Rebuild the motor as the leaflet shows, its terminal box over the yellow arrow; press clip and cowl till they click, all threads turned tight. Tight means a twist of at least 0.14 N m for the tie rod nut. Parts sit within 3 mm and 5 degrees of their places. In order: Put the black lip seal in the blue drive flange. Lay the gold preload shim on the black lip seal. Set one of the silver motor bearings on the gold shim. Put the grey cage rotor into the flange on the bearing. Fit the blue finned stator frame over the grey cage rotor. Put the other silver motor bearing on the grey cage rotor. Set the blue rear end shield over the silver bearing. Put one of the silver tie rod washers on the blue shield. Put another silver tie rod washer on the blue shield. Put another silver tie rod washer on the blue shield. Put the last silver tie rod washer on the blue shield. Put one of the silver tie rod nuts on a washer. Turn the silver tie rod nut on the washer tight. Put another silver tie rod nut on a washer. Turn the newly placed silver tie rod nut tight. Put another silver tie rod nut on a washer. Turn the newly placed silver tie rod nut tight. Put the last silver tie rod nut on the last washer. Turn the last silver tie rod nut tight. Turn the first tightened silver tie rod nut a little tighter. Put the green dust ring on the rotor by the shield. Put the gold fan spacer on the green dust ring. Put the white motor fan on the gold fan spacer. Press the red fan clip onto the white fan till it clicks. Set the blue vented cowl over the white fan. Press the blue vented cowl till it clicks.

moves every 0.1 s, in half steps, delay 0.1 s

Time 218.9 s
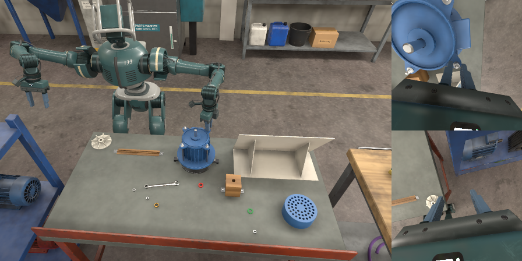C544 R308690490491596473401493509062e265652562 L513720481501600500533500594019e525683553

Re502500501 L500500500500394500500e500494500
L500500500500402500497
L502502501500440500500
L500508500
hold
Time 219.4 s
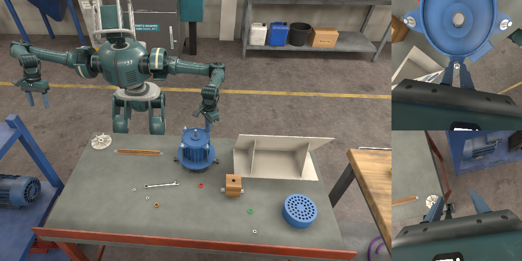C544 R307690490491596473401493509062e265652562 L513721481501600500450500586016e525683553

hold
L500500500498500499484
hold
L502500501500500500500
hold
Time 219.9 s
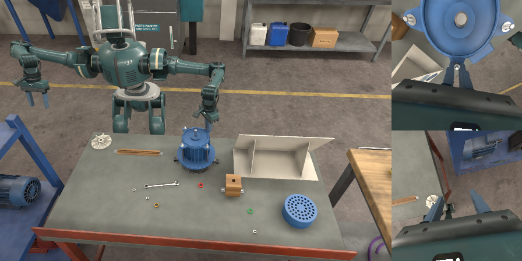C544 R308690490491596473401493509062e265652562 L513721481501600500449501586012e525682553

L502500501500508500500
L500500500500546500500
L500500500500584500500
L500500500500602500500
L502500501500608500500
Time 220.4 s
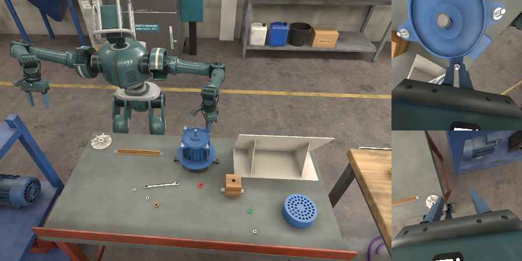C544 R308690490491596473401493509062e265652562 L513721481501600500479500598012e525683553

L502500501502606501500
L502500501502606501500
L502500501500606500500
L502500501500606500500
L502500501501606498500
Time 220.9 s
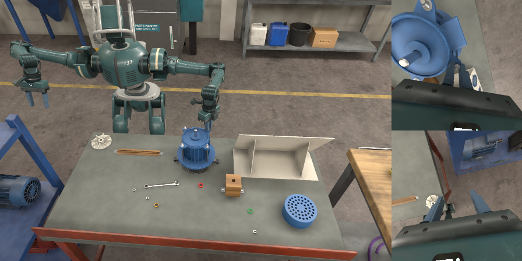C544 R307690490491596473401493509062e265652562 L513721481500600500573500569012e525683553

L502500501501606498500
L502498501501606498500
L502498501501606498500
L502498501501606498500
L502498501501606498500
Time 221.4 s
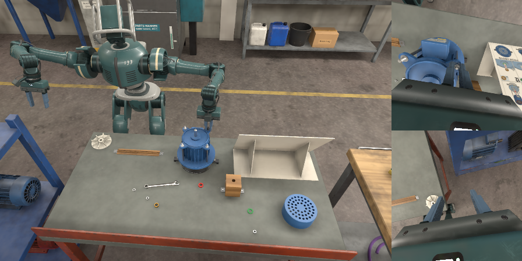C544 R307690490491596473401493509062e265652562 L513721481500600499597499474012e525683553

L502498501501608498500
L504498501501606498500
L504498501501606498500
L504498501501606498500
Re502500501 L504498501501606498500e500494500
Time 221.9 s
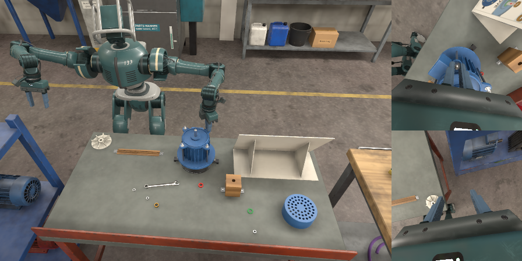C544 R307690490491596473401493509062e265652562 L513721481500600500529500404012e525683553

L502498501501606498500
L504498499500606500500
L504498499500598500500
L502498499501560498500
L502498499501522498500
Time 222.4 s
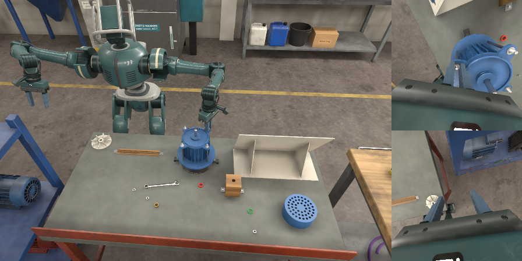C544 R307690490491596473401493509062e266652562 L513722481500600500436500423012e525683553

hold
hold
L502498499500500500510
L502498499498500499507
hold
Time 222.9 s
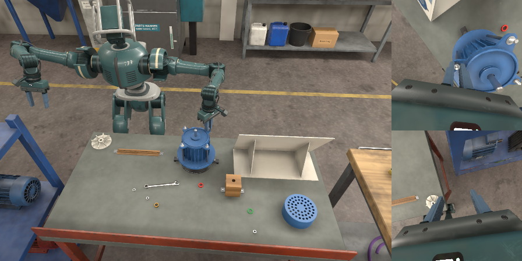C544 R307690490491596473401493509062e266652562 L513721481500600500428500430017e525683553

L500500500500498500500
L500496500
L500476500
L496454499
L482446497498500499500
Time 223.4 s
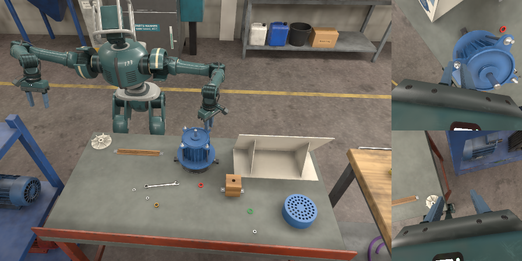C544 R308690490491596473401493509062e266652562 L513719481501600500429500430019e525683553

L466450496494500498500
L443452496490498499500
L422456496488498499500
L410460494488498499500
L408462494486498498500e488494461
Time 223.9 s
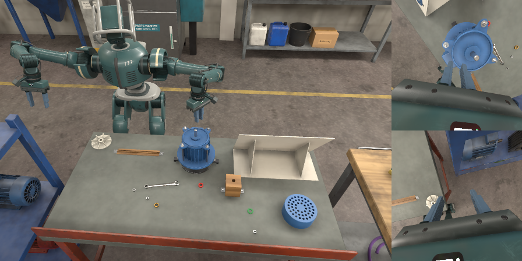C544 R308690490491596473401493509062e266652562 L501706480502600493429496429019e524682548

Re497508497 L408462494485498500500e483490459
L408462494485498500500
L408462494485498500500e472488446
L412464493485498500500e472472452
L428470496488498499500e477466464
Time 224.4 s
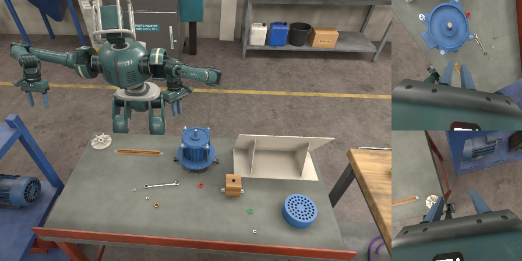C544 R307690490491596473401493509062e265653562 L473694478504597478431486429019e518680535

L447478497492498500500e481470473
L473490498e491482489
Le497494497
L500500500
hold
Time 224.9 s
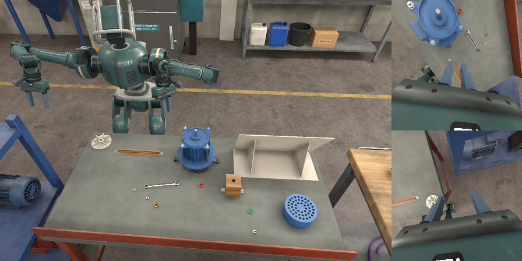C544 R308690490491596473401493509062e265653562 L463690477505596473432483429019e514674529

hold
B501503505
B504508514
B507513523
B509518532
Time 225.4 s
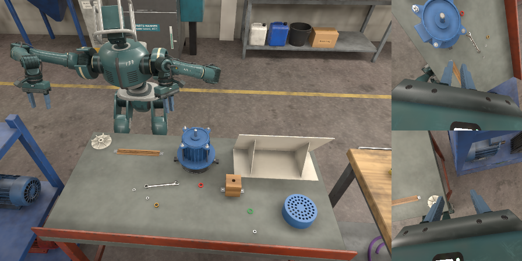C544 R312690486492596473400494506062e267653558 L468690478505596473434483427019e517674530

L502500499 B511522540
B513526548
B514530553
B516533559
B517535564
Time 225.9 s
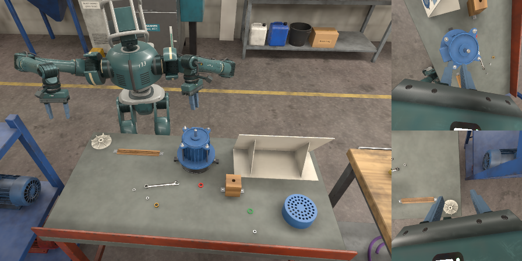C544 R345690466497596472401494489062e286653532 L500690485510596474448483417019e537674544

B517536565
B517537566
B517537566
B516536565
B515534562
